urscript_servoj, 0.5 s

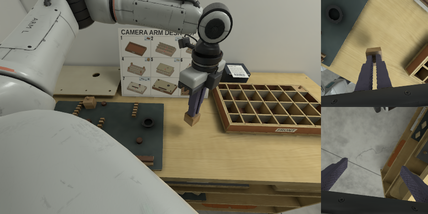R joints 128 82 -110 123 -76 102 -107, 335 -367 162, 0 0 -100, 53 85 0, 128. L joints 112 42 -107 107 105 -83 -36, 439 179 122, 1 -1 -100, 99 -14 1, 8. Torso joints 356. Base. Head 41 46. Camera 130 54 466, 52 46 -72, 66 -75 0
servoj([2.2337, 1.4362, -1.9177, 2.1456, -1.3284, 1.7807, -1.8592]) # right
rq_move(0) # right
servoj([1.9628, 0.7312, -1.8705, 1.8637, 1.8333, -1.4494, -0.6357]) # left
rq_move(238) # left
set_torso([0.356])
set_base([0.000, 0.000, 0.0000])
set_head([0.7217, 0.8029])

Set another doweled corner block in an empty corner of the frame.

servoj([2.2334, 1.4374, -1.9179, 2.1473, -1.3292, 1.7801, -1.8588]) # right
servoj([1.9579, 0.4329, -1.8705, 1.5501, 1.8023, -1.3447, -0.0645]) # left
rq_move(255) # left
set_base([0.000, 0.000, -0.0002])
